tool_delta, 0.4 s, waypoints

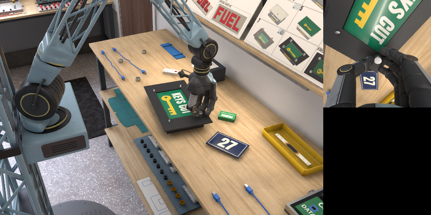R 138 787 1102, 0 100 0, 66 0 75, 20, tips 0 -20 175, 30 15 176, 0 23 179, -30 14 176. Camera 869, -1 57 82, 100 2 0

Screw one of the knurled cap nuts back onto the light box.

R500501501500500590485t500507498i500501501m500489497r500500500
